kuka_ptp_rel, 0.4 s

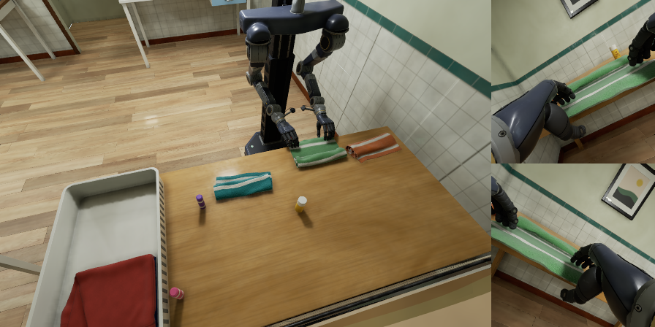R joints 14 -31 -22 106 -34 1 30, 427 -89 803, 64 17 -74, 76 0 65, 62, tips 15 8 124, 21 85 126, 4 85 126, -13 86 122, -27 88 109. L joints 14 -31 -22 106 -1 1 -3, 426 88 803, 65 -17 -74, -76 0 -66, 62, tips 15 -8 124, 21 -85 125, 4 -85 125, -12 -86 122, -27 -88 109. Torso joints 555. Base. Camera 1158 -553 1733, -58 14 -80, 26 97 -1

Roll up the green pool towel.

R: PTP_REL {A1 11.29, A2 0.15, A3 -3.78, A4 -8.79, A5 0.55, A6 16.47, A7 -5.06}
R: GRIP(61.9)
L: PTP_REL {A1 -2.94, A2 3.19, A3 2.19, A4 -8.72, A5 0.24, A6 13.91, A7 1.11}
L: GRIP(62.3)
